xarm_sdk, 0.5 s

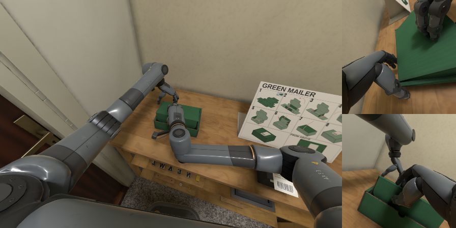R 530 74 118, 52 25 -82, 84 0 54, 34, tips 17 22 123, 26 70 124, 6 73 124, -15 73 121. L 666 113 66, -8 15 -99, -24 96 17, 83, tips 16 3 124, 28 -96 125, 6 -96 125, -17 -96 121. Base. Head 8 50. Camera 126 11 616, 64 9 -77, 14 -99 0
right.set_servo_cartesian([530.3, 73.7, 117.7, 146.6, -12.2, 97.8])
right.set_gripper_position(298)
right.move_thumb(17.4, 21.6, 123.2)
right.move_index(25.7, 70.4, 123.9)
right.move_middle(5.6, 73.2, 123.9)
right.move_ring(-14.9, 72.6, 121.2)
left.set_servo_cartesian([666.2, 112.5, 65.9, 170.4, -2.3, -165.5])
left.set_gripper_position(737)
left.move_thumb(16.2, 3.4, 123.5)
left.move_index(28.1, -96.5, 124.5)
left.move_middle(5.6, -96.2, 124.5)
left.move_ring(-17.0, -96.2, 121.2)
base.move(0.0, 0.0, 0.0)
head.move(8.1, 50.1)

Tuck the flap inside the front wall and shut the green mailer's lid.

right.set_servo_cartesian([526.7, 71.9, 112.6, 149.3, -8.3, 93.6])
right.set_gripper_position(320)
right.move_thumb(17.4, 20.4, 123.3)
right.move_index(25.7, 71.5, 123.9)
right.move_middle(5.6, 74.3, 123.9)
right.move_ring(-14.9, 73.6, 121.2)
left.set_servo_cartesian([665.2, 112.6, 65.5, 170.4, -2.5, -166.0])
left.set_gripper_position(731)
left.move_thumb(16.4, 3.3, 123.6)
left.move_index(28.2, -94.0, 124.8)
left.move_middle(5.6, -95.7, 124.6)
left.move_ring(-16.6, -95.9, 121.1)
head.move(8.2, 50.0)
